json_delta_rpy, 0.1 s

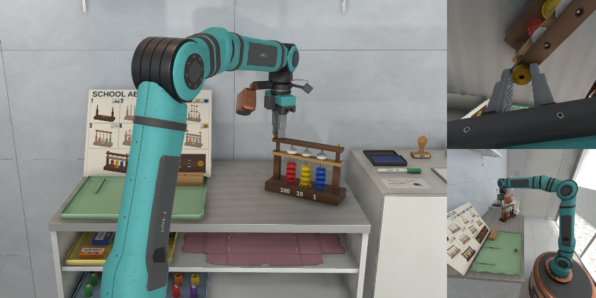R 767 -168 181, 0 0 -100, -79 -62 0, 24. Camera -659 -412 599, 91 27 -31, 28 -96 0

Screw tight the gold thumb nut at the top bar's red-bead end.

{"arm": {"position": {"x": 0.7, "y": 0.1, "z": -0.1}, "rotation": {"roll": 0.0, "pitch": 0.0, "yaw": -11.4}, "grip": 0.00}}
